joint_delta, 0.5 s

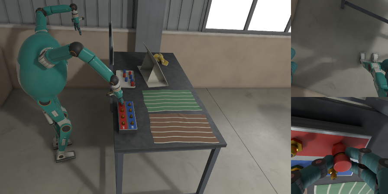R joints -43 137 -3 84 0 33 47, 422 -563 74, 33 12 -94, 5 99 15, 14, tips 0 -15 144, 12 16 145, -12 16 146. L joints 20 110 2 100 -70 92 -73, 371 486 265, 13 0 -99, 0 -100 0, 126, tips 0 75 145, 12 -74 147, -12 -74 147. Torso joints 480. Base. Camera -115 -1816 1060, 42 71 -56, 89 -45 9

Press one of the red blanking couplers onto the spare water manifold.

R506500496501500502503486t500524487i500480493m500479492 L501507497499506495498500 B500500500
